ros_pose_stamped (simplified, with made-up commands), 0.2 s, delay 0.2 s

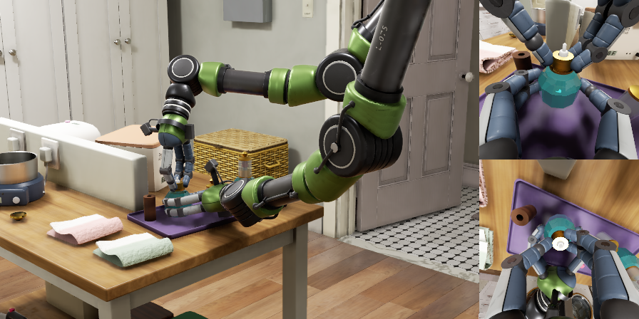R 646 -93 79, -1 -2 -100, -2 -100 2, 16, tips 0 -17 145, 12 16 147, -12 17 147. L 641 -94 33, 96 -16 -24, -17 -99 0, 55, tips 0 37 146, 12 -35 146, -12 -35 147. Base. Camera -58 1262 532, 37 -89 -26, -93 -37 -1
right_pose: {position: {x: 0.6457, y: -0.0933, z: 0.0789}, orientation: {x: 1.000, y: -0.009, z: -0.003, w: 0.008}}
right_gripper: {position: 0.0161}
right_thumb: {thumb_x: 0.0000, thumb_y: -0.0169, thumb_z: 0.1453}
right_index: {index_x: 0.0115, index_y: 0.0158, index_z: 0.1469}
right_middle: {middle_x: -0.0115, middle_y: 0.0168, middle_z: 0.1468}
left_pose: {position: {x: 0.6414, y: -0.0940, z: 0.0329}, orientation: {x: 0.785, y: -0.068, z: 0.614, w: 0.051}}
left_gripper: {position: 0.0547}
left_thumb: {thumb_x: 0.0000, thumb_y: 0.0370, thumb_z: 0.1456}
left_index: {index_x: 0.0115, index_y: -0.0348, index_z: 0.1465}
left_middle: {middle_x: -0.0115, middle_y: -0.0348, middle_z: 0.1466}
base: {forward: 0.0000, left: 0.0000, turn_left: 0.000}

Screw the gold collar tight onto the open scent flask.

right_pose: {position: {x: 0.6448, y: -0.0923, z: 0.0790}, orientation: {x: 0.866, y: -0.500, z: -0.002, w: 0.004}}
right_gripper: {position: 0.0005}
right_thumb: {thumb_x: 0.0000, thumb_y: -0.0069, thumb_z: 0.1414}
right_index: {index_x: 0.0115, index_y: 0.0072, index_z: 0.1430}
right_middle: {middle_x: -0.0115, middle_y: 0.0068, middle_z: 0.1428}
left_pose: {position: {x: 0.6421, y: -0.0938, z: 0.0330}, orientation: {x: 0.785, y: -0.068, z: 0.614, w: 0.051}}
left_gripper: {position: 0.0400}
left_thumb: {thumb_x: 0.0000, thumb_y: 0.0197, thumb_z: 0.1427}
left_index: {index_x: 0.0115, index_y: -0.0198, index_z: 0.1438}
left_middle: {middle_x: -0.0115, middle_y: -0.0190, middle_z: 0.1436}
base: {forward: 0.0001, left: -0.0001, turn_left: 0.000}
